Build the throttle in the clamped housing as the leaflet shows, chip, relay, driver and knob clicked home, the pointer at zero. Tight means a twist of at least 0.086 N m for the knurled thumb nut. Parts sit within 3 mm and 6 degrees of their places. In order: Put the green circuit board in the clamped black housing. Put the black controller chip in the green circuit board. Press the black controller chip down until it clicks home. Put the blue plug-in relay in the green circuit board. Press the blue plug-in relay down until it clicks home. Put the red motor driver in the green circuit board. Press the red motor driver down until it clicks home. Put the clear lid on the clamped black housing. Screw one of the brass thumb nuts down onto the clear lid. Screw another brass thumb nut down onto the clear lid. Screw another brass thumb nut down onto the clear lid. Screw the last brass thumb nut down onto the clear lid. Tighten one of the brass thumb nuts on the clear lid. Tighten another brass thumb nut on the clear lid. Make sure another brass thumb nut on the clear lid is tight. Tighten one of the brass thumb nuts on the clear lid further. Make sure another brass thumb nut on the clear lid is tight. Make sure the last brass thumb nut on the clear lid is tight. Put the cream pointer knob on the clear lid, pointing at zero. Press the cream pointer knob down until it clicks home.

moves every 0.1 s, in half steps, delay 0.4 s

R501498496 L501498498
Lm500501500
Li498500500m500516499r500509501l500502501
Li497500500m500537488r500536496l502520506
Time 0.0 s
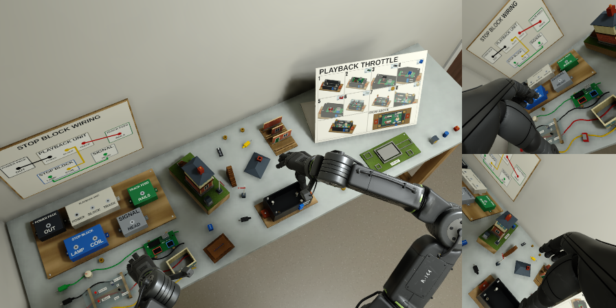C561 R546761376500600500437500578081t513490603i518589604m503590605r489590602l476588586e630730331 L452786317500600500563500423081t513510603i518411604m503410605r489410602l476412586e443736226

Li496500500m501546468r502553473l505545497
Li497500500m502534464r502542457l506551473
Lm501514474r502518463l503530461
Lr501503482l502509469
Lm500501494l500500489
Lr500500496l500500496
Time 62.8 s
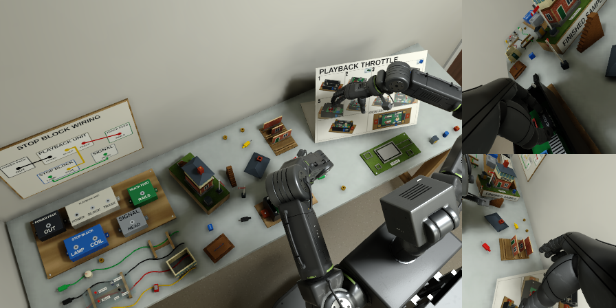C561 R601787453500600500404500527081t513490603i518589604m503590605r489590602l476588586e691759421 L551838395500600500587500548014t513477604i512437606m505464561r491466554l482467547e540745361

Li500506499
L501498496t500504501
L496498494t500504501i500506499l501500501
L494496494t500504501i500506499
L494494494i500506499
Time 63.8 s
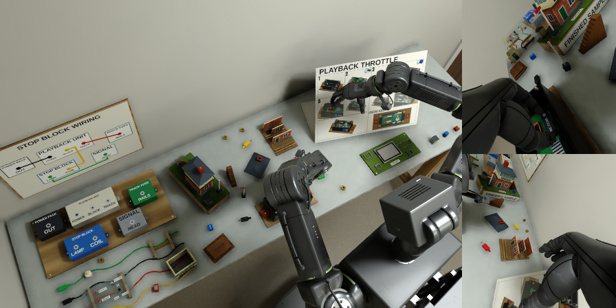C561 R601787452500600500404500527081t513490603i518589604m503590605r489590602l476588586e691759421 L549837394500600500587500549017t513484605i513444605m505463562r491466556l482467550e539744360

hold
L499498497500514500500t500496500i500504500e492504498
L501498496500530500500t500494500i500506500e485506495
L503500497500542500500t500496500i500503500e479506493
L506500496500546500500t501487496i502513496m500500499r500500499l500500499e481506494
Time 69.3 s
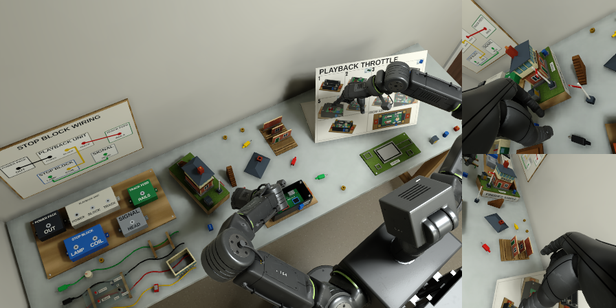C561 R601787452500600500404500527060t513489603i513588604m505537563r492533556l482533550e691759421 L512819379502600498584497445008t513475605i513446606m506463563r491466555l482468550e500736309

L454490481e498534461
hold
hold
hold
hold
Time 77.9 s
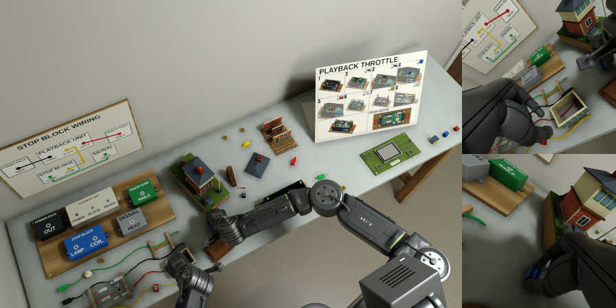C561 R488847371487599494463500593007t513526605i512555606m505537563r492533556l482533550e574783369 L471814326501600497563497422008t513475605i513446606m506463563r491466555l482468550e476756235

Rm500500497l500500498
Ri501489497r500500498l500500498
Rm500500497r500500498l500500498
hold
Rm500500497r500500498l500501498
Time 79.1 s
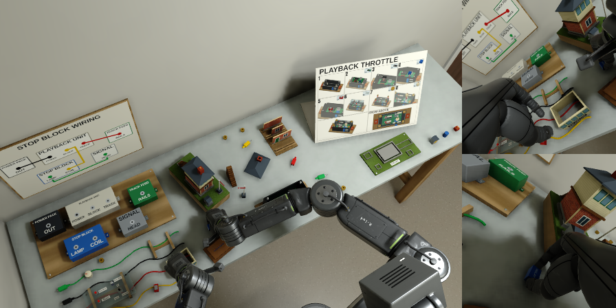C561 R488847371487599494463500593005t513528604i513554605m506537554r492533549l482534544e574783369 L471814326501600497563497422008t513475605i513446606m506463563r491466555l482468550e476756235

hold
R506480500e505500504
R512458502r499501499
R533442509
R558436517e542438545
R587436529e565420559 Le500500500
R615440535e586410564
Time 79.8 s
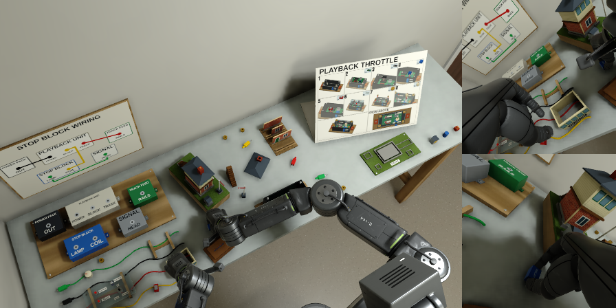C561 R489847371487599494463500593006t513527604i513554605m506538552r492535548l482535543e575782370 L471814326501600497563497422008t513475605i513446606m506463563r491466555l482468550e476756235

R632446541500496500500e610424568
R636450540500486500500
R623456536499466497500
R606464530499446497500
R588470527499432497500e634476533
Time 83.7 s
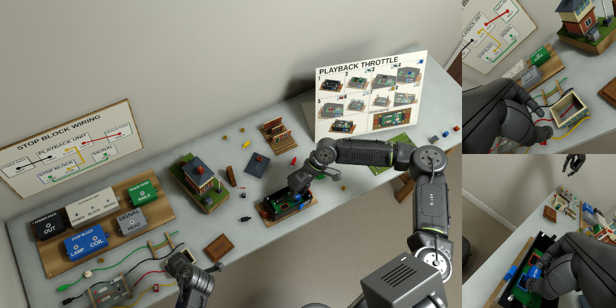C561 R563834394507599488412500453006t513528604i513554605m506538552r491536547l482535543e648774392 L471814326501600497563497422008t513475605i513446606m506463563r491466555l482468550e476755235

R503502499
R503506499499500497500
R504510499
R503510499
R502510501
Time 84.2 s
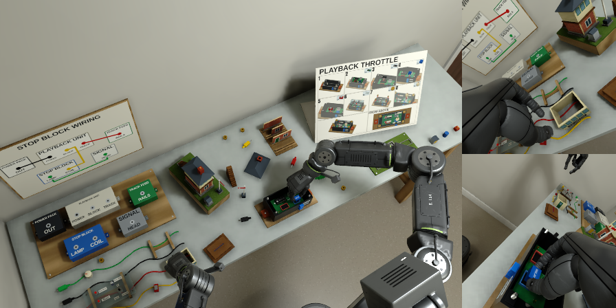C561 R562836394507599488412500453006t512527604i513554605m506538552r491536547l482535543e648775392 L471814326501600497563497422008t513475605i513446606m506463563r491466555l482468550e476755235

R502508501
R503508499
R501506498
hold
R503498499
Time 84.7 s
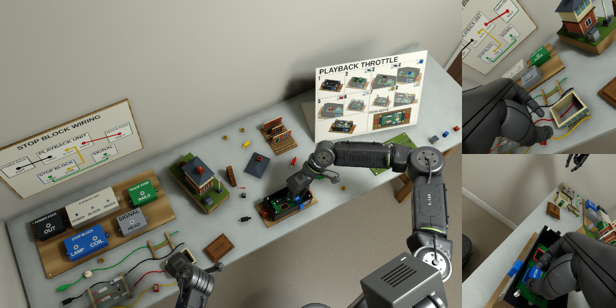C561 R563838394508599487412501453006t512527604i513554605m506538552r491536547l482535543e648776392 L471814326501600497563497422008t513475605i513446606m506463563r491466555l482468550e476755235

R503498499
hold
hold
hold
hold
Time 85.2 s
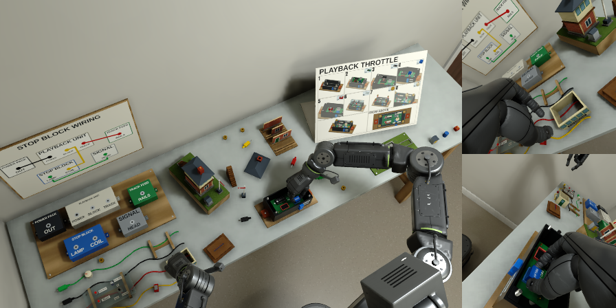C561 R563839394508599487412501453006t512528604i513554605m506538552r491536547l482535543e647776392 L471814326501600497563497422008t513475605i513446606m506463563r491466555l482468550e476755235

R501496498
R501492498
R501488498
R501486498
hold
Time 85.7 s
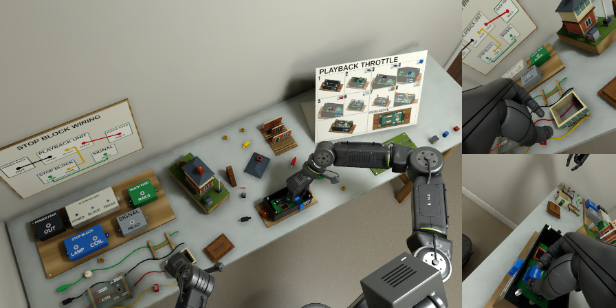C561 R563838394508599487412501453006t512528604i513554605m506538552r491536547l482535543e647776392 L471814326501600497563497422008t513475605i513446606m506463563r491466555l482468550e476755235

hold
hold
hold
R503500499500502500500
R502504501500504500500
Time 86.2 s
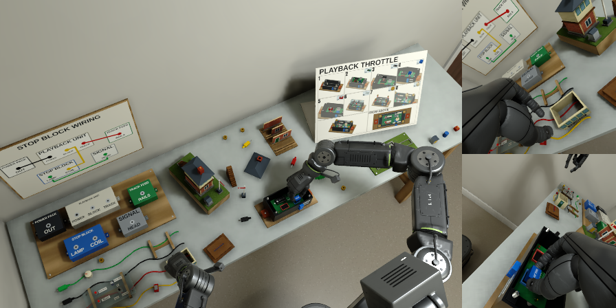C561 R563837394508599487412501453006t512528604i513554605m506538552r491536547l482535543e648776392 L471814326501600497563497422008t513475605i513446606m506463563r491466555l482468550e476755235

R502508501499504502500
R503508499
R503508499
R501508498
R501506498t502511496
R501504498
hold
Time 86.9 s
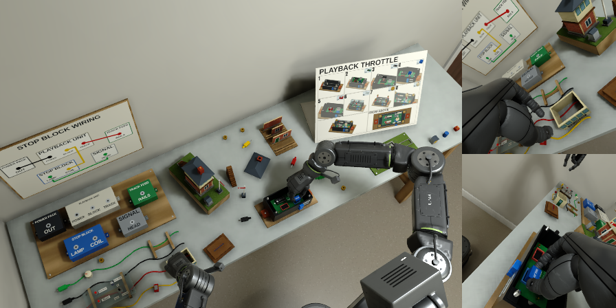C561 R563838394507599487411500455006t512528604i513554605m506538552r491536547l482535543e648776392 L471814326501600497563497422008t513475605i513446606m506463563r491466555l482468550e476755235

hold
hold
Rt501505499i501494499
Rt499500500i500499500
Rt500499500i500501500
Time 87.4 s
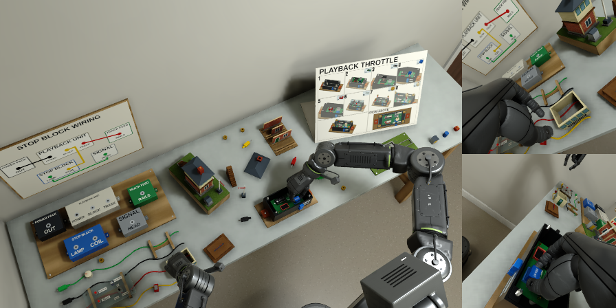C561 R563839394507599487411500455006t513528604i513554605m506538552r491536547l482535543e648777392 L471814326501600497563497422008t513475605i513446606m506463563r491466555l482468550e476755235

Rt500498500i500501500
Rt500498500i500502500
Rt500497500i500502500
Rt500497500i500503500
Rt500496500i500501500m500499504r500500502l500500502
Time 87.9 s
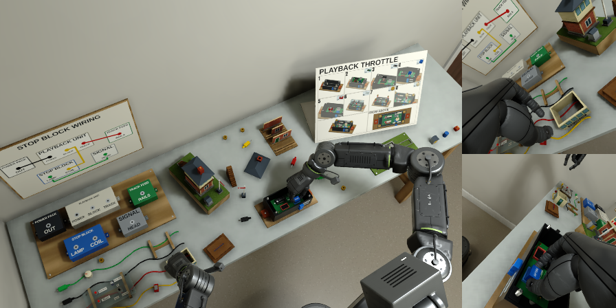C561 R563839394507599487411500455008t513527604i512556606m506538552r491536547l482535543e648777392 L471814326501600497563497422008t513475605i513446606m506463563r491466555l482468550e476755235

Rt500496500m500498506r500499503l500499502
Rm500499507r500499506l501498505
Rm500500505r500499505l500499503
Rm500501503r500500503
Rm500500502r500500502l500500501
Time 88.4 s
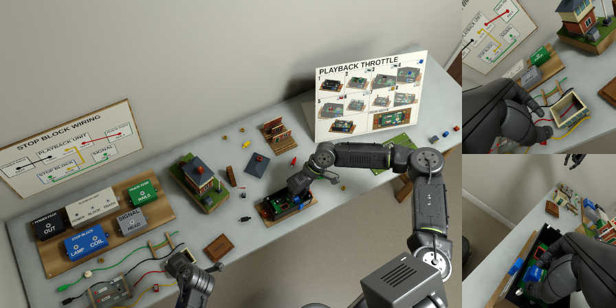C561 R563839394507599487411500455013t512523604i512559606m506537553r491536547l482535543e648777392 L471814326501600497563497422008t513475605i513446606m506463563r491466555l482468550e476755235

Rm500500502l501500501
Rl501500501
Rr500500501l500500501
Rl500500501
R503492499l500500501
R503486499
R501480498l501500501
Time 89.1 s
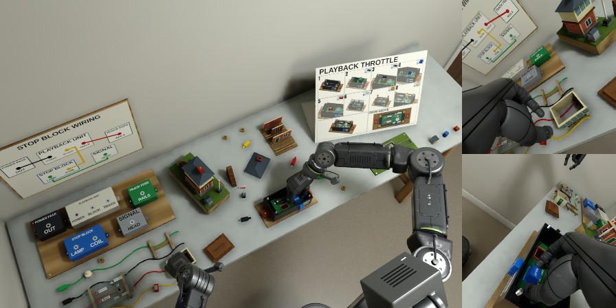C561 R563839394507599487411500455015t512520604i512559606m506536562r491534554l482533548e648777392 L471814326501600497563497422008t513475605i513446606m506463563r491466555l482468550e476755235

R503480499
R506484500508492502500
R514490502515486507500
R517496506520480511500
R519498506519478513500
R514498502514484509500
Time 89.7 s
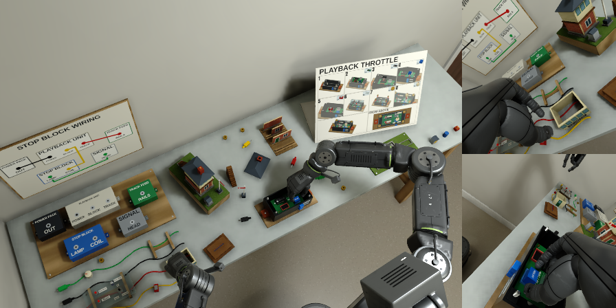C561 R563837394507599487411500455015t512520604i512559606m506536562r491534555l482533550e649776392 L471814326501600497563497422008t513475605i513446606m506463563r491466555l482468550e476755235

hold
hold
Rt500502501i500496500
Rt500504501i500494500
Rt500505500
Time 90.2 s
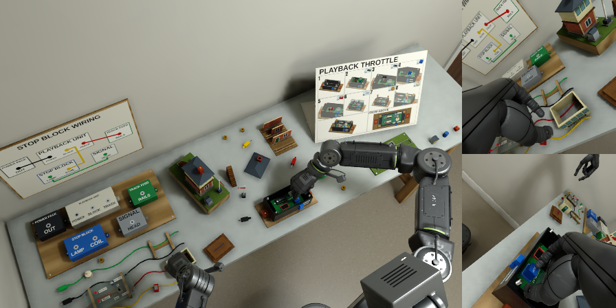C561 R565835395501600499417500445015t512520604i512559606m506536562r491534555l482533550e652776391 L471814326501600497563497422008t513475605i513446606m506463563r491466555l482468550e476755235

Rt501512497i502488497m500500499l500500499
Rt500502500i500499500m499500500l500499500
Rl500500501
Ri499505501l500500501
Rt500498500
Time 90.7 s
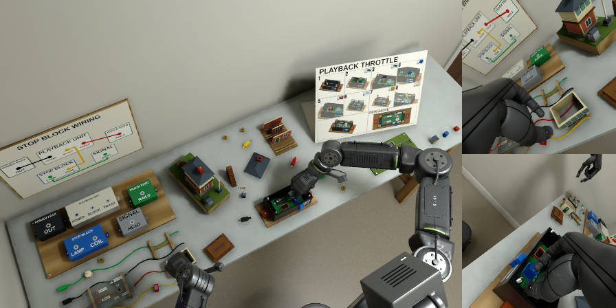C561 R566835396501600500417500444009t512523605i513554606m506536562r491534555l482533550e653776391 L471814326501600497563497422008t513475605i513446606m506463563r491466555l482468550e476755235

hold
hold
hold
R495500496504504495500t500495500i500506500
R490500492508508490500t500493500i500507500
R485500489511512487500
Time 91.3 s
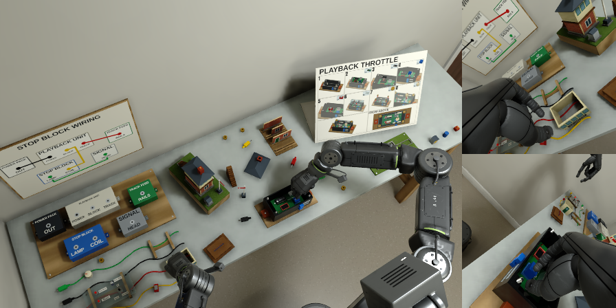C561 R566835396501600500417500444007t512525604i513553605m505536562r491534555l482533550e653776391 L471814326501600497563497422008t513475605i513446606m506463563r491466555l482468550e476755235

R483500488513514485500t500497500
R483500488513514485500e468474506
R485500489511514485500e468474506
R492504491e475484505
R497508495e484500503
R503514499
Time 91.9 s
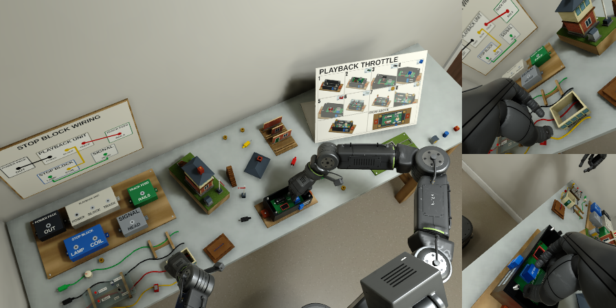C561 R564836395507600503415507448016t512519604i513559605m505536562r491534555l482533550e650774392 L471814326501600497563497422008t513475605i513446606m506463563r491466555l482468550e476755235

R504514499501500498500
R504512499
hold
hold
hold
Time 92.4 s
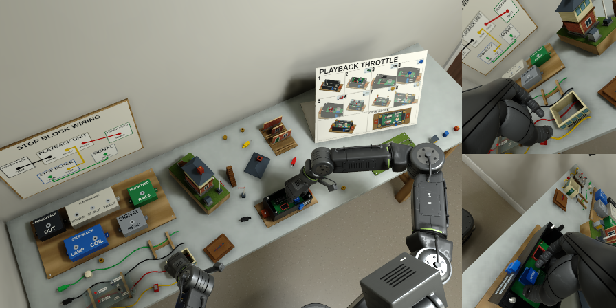C561 R562837393515599509412517455017t512518604i513560605m505536562r491534555l482533550e646771393 L471814326501600497563497422008t513475605i513446606m506463563r491466555l482468550e476755235

Rt500504500i499497500
Rt500506500i499495500
Ri500495500
Rt500505500i500494500
Rt500504500i500494500
Rt500504500i500494500
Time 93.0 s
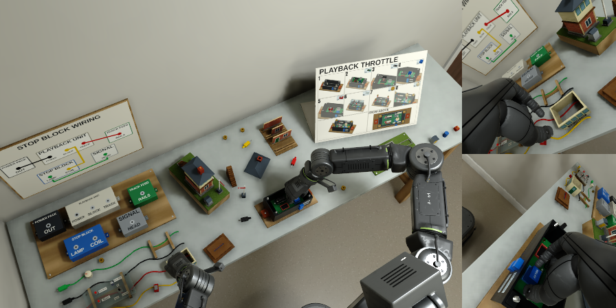C561 R562839393516598509413518455016t512519604i513559605m505536562r491534555l482533550e645772393 L471814326501600497563497422008t513475605i513446606m506463563r491466555l482468550e476755235

Rt501503499i501495499l500500499
Rt501508498i502491497m501500498r500500498l500500498
Rt501512496i502488495m501500497l501500498
Rr500500498l501501498
Rt501514496i502488496m500500497r500500498l501501498
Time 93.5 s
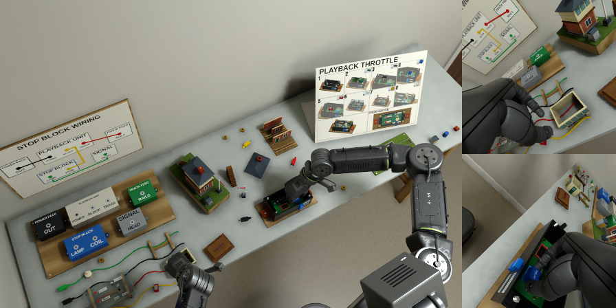C561 R562839393516598509413518455007t512525605i513554606m505536562r491534555l482533550e645772393 L471814326501600497563497422008t513475605i513446606m506463563r491466555l482468550e476755235

Rr500500498
Rm500500497r500500498l500500498
hold
Ri501487496m500500497r500500498l500500498
R501496498
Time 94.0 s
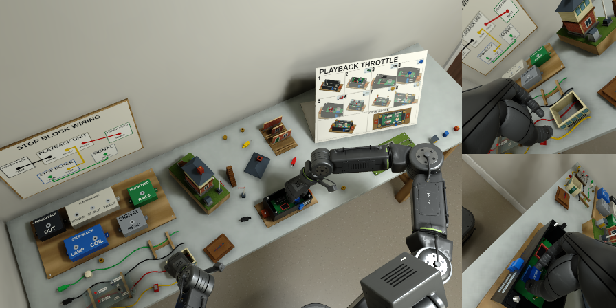C561 R562839393516598509413518455006t513525604i513552605m506536559r491534553l482534547e645772393 L471814326501600497563497422008t513475605i513446606m506463563r491466555l482468550e476755235

R501492498m500500498r500501498l500501498
R503490499498502506500
R504492501493504515500
R506496502488506523500m500501499r500501498l500501499
R506498502485506527500
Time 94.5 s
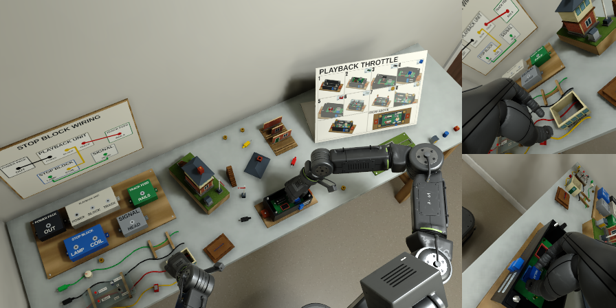C561 R562839393516598509413518455006t512526604i513553605m506536555r492534550l482534545e645772393 L471814326501600497563497422008t513475605i513446606m506463563r491466555l482468550e476755235

R506500502486504523500
hold
R502500501496502507500
hold
hold
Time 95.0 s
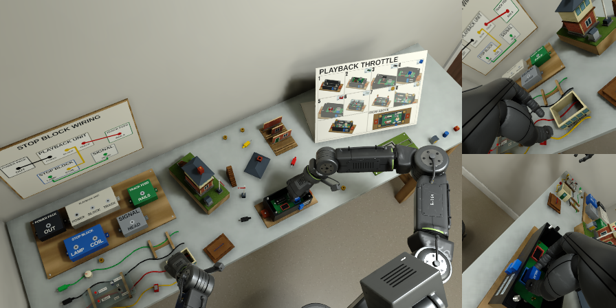C561 R562837394505600503410506457006t512526604i513552605m506537553r492536547l482535543e650774392 L471814326501600497563497422008t513475605i513446606m506463563r491466555l482468550e476755235

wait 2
R501498496500496500500
R502500494500492500500
R502502494
R501506496
R501506498
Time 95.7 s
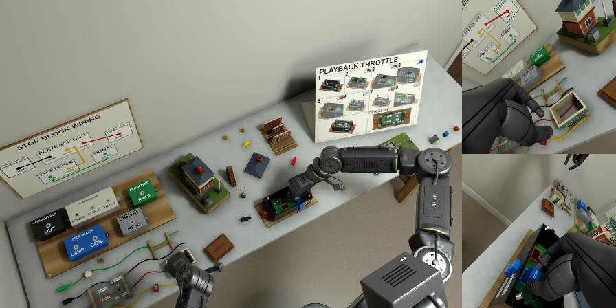C561 R562838394499600499409499458006t512526604i513552605m506537553r492536547l482535543e653776391 L471814326501600497563497422008t513475605i513446606m506463563r491466555l482468550e476755235

R501508498
hold
hold
hold
Rt502510497i502490497
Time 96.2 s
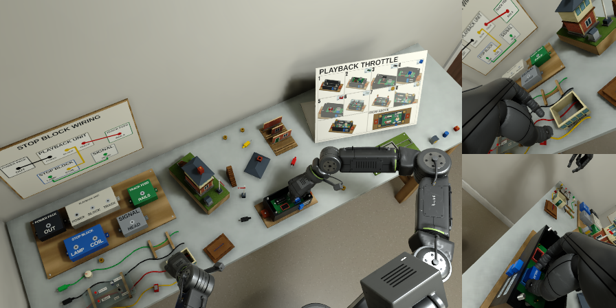C561 R562839393499600499411499455006t512526604i513552605m506537553r492536547l482535543e652776391 L471814326501600497563497422008t513475605i513446606m506463563r491466555l482468550e476755235

Rt501503499i501497499
Rt500499500i500501500
Rt500499500
Rt500498500i499502500
Rt500498500i500502500
Rt500495500i500505500m500500501r500499501l500499501
Rt500496500m500499504r500498503l500500502
Rm500499506r500499505l500499503
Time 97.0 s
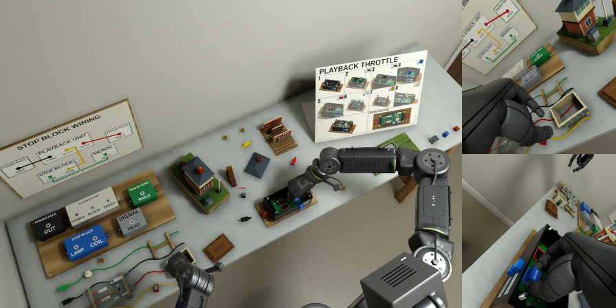C561 R562839393499600499411499455010t512524605i513554606m506537553r492536547l482535543e652777391 L471814326501600497563497422008t513475605i513446606m506463563r491466555l482468550e476755235

Rm500499506r500499504l501497504
Rm499500505l501498504
Rr500500502l500500502
Rr500500502l500500502
hold
Rm500500501r500500502
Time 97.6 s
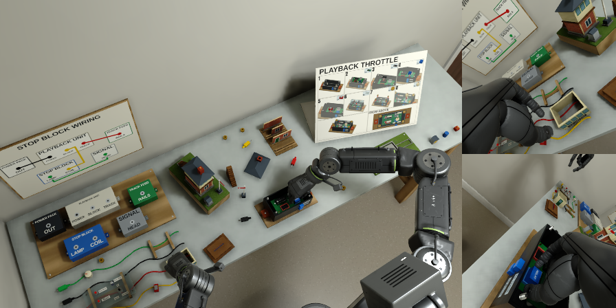C561 R562839393499600499411499455016t512519604i513559606m506536559r492534551l482534546e652777391 L471814326501600497563497422008t513475605i513446606m506463563r491466555l482468550e476755235

Rl500500501
hold
R503494499
R503488499
R503482499
R501480498
R504482501500496500500
R509488505501488498500
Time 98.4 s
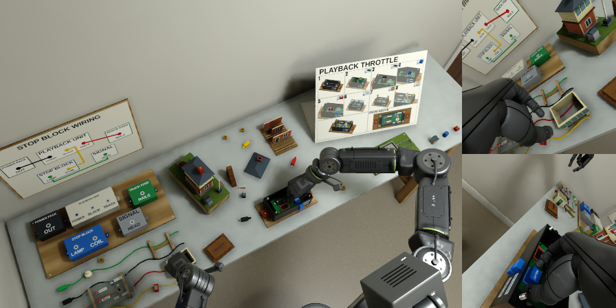C561 R562839393499600499411499455016t512519604i513560606m505536562r492534555l482533550e652777391 L471814326501600497563497422008t513475605i513446606m506463563r491466555l482468550e476755235

R516494509503482499500
R518496510503478499500
R516498508503480499500
hold
R506500500
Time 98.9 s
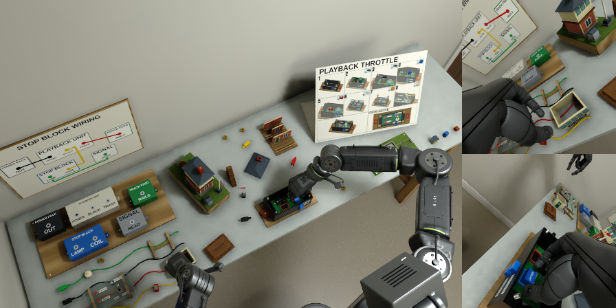C561 R563836394499600499412499453016t512519604i513560606m505536562r492534555l482533550e653776391 L471814326501600497563497422008t513475605i513446606m506463563r491466555l482468550e476755235

hold
Rt501505500i500494500
hold
Rt500505500
Rt501511497i502488496m500500499r500500499l501500499
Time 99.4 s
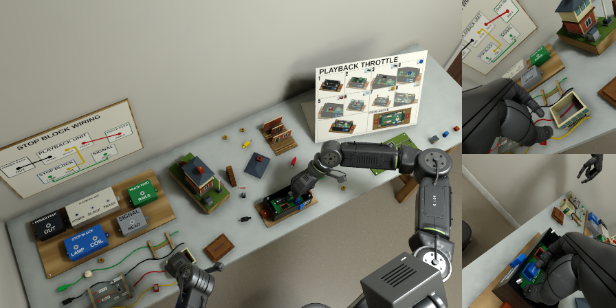C561 R566836395500600500418500443016t512519604i513560606m505536562r492534555l482533550e653776391 L471814326501600497563497422008t513475605i513446606m506463563r491466555l482468550e476755235

Rt500501500i500499500m500501500r500500501l501500500
Rr500500501
Rm500500501
hold
hold
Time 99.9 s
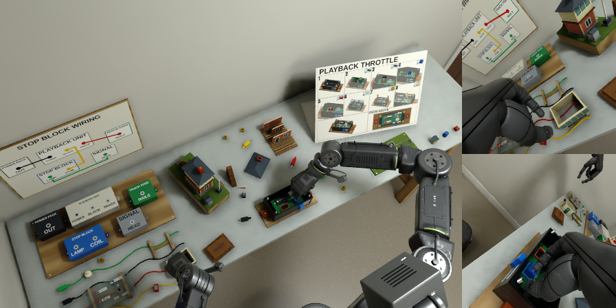C561 R566836395500600500418500443008t513525604i513554606m505536562r492534555l482533550e653776391 L471814326501600497563497422008t513475605i513446606m506463563r491466555l482468550e476755235

R500504500e497494501
R500508500499500502500
R500512500
R502516501
R502520501i499502500
R504524501
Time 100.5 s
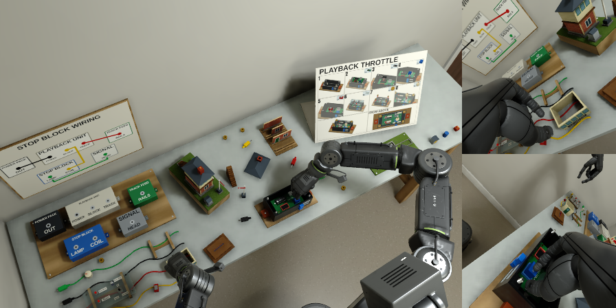C561 R566836395500600500418500443007t513525604i513553606m505536563r492534556l483533550e652776391 L471814326501600497563497422008t513475605i513446606m506463563r491466555l482468550e476755235

R504528501
R503528503i499505501
R505528504i499507502
Ri498508503
Ri498509504
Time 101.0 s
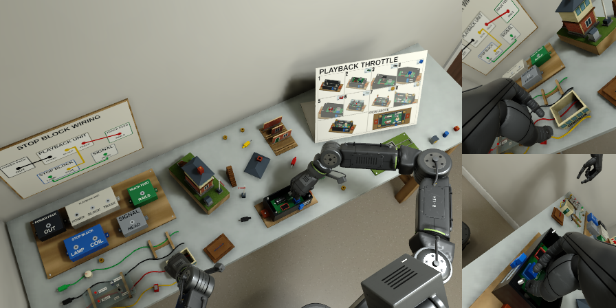C561 R565837395499600500418499443006t513525604i513550604m505536563r492534556l483533550e652776391 L471814326501600497563497422008t513475605i513446606m506463563r491466555l482468550e476755235

Ri498510504
Ri498512504
Ri498513503
R507510504i498514503 L493504502500504500500t500505500i500495500
R507480504i497514503 L480512498500510500500t500510500i500490500e498522487
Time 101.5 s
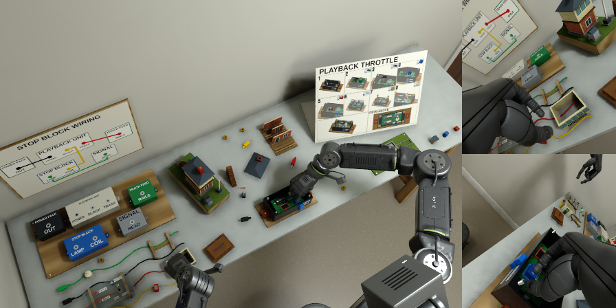C561 R565837395498600499418498443005t513525604i514549603m505536563r492534556l483533550e652777391 L471814326501600497563497422008t513475605i513446606m506463563r491466555l482468550e476755235

R509448511501508496500i497514503 L461524491500518500500e497538476
R514418521503522499500 L445534482502528501500e499550466
R525404533503538499500i501495499 L431542473504540501500
R535410547501554496500i501491498 L420550468504550501500
R538424557499560497500i501492498 L417550471504552501500
R536442558499554497500 L420548476504548501500
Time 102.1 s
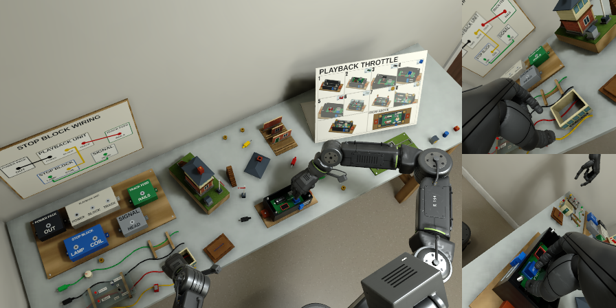C561 R566835396499600499418499443011t513525604i511561607m505536563r492534556l483533550e653775391 L468816326501600497559497419020t513483605i513438606m506463563r491466555l482468550e476758233

R527460547501538498500 L433540480503538503500
R517476526501522498500 L446532484503528503500
L464522488503518503500
L482512492
hold
